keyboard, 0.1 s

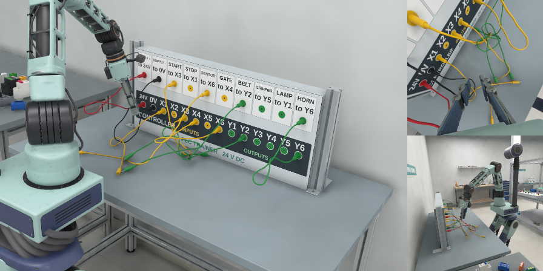R -208 625 1602, 32 95 4, 15 -1 -99, 28. Base. Camera 796, 2 41 91, 100 -6 0

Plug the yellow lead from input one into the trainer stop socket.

> a5 s7 e4
